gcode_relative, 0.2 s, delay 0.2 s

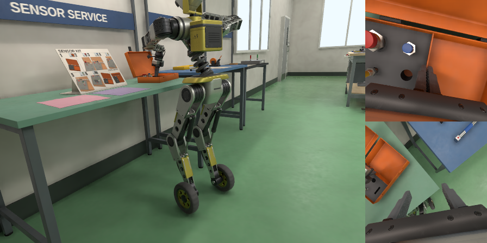R 380 -330 1104, 29 -6 -95, -20 -98 0, 70. L 564 -55 868, 22 11 -97, 40 -92 -1, 3. Base. Camera -1040 1010 1011, 74 -61 -28, -65 -76 -5

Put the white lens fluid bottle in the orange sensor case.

T2 G91 G1 X1.2 Y-0.6 Z0.0 A0.0 B0.0 C-0.4 S0.0
